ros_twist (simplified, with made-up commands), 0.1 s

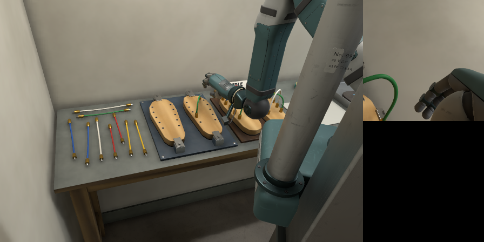R 429 380 97, 65 38 -66, 29 68 67, 22, tips 15 28 124, 21 65 125, 4 66 125. Base. Camera -436 279 612, 77 18 -61, 27 -96 6

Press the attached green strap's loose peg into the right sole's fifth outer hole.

twist: {linear: {x: 0.003, y: -0.001, z: 0.001}, angular: {x: 0.00, y: 0.00, z: 0.00}}
gripper: {position: 0.022}
thumb: {thumb_x: 0.000, thumb_y: 0.000, thumb_z: 0.000}
index: {index_x: 0.000, index_y: 0.000, index_z: 0.000}
middle: {middle_x: 0.000, middle_y: 0.000, middle_z: 0.000}
cmd_vel: {linear: {x: 0.000, y: 0.000}, angular: {z: 0.00}}
